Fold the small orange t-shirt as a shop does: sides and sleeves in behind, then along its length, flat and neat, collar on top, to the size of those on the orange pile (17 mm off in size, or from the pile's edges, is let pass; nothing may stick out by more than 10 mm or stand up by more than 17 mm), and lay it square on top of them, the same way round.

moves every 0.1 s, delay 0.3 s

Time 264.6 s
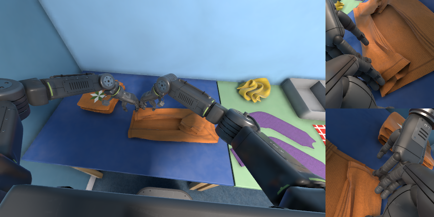C555 R478641351503600493404505529036t513515604i518564605m503563605r489564602l477565591e551591297 L455644351491599493401490490036t513485604i518436605m504437605r489436602l477434592e398563301 E505554

hold
Lm499497500
Lm499496500
Lr500499501
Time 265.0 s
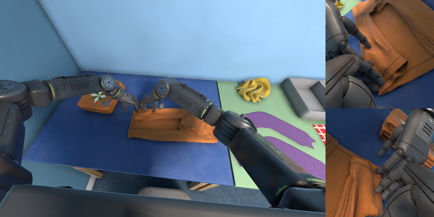C555 R478644352502600493404504529036t513515604i518564605m503563605r489564602l477565591e550592296 L455645352491599493401490490035t513485604i518437605m504438605r489436602l477434592e398564302 E505554

Lm499495501
Rm501503500
Rm501503501
Lm499495500
R500500498 Lr501500499
L501499499m499494500
Rm502502500 L501498499
L501497499r500499500
L502497500
R500500498i500500501 L502497501m499495500
R500500499m501502500 L502497502
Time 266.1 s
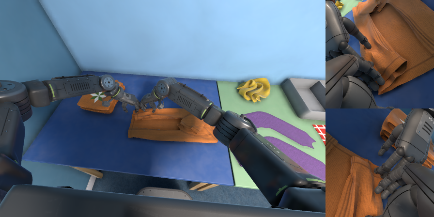C555 R478644352502600493404504529037t513515604i518564605m503564606r489564602l477565591e550592296 L455644351491599493401490490036t513485604i518436605m503437605r490437602l477434592e398564302 E505554

R500500500 L502497504
R500501501 L502497505
R499501501 L503498507500500500500r500499500
R499501502i500500499 L503498507
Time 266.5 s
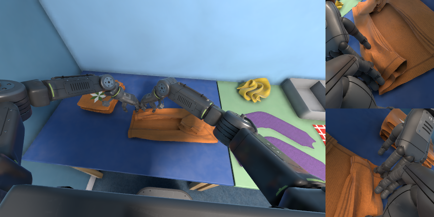C555 R478644352502600493405504529037t513515604i518564606m504564606r489564602l477565591e550592296 L455644352491599493401490490036t513485604i518436605m503436605r490436602l477434592e398564302 E505554

R499500502 L503497508
R499500502 L503497508r500499500
R499500502 L503497509
R499500501 L503497509m498495500
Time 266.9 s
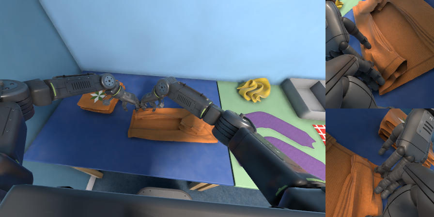C555 R478644354502600493405504530037t513515604i518564606m503564606r489564602l477565591e549591297 L455644353490599493401490491036t513485604i518436605m504436605r490436602l477434592e400564303 E505554

R499500501m502502499 L503497508i499500500
R499500500 L503497508r499499500
R499500500 L503497507
R499499499m503501500 L503497507
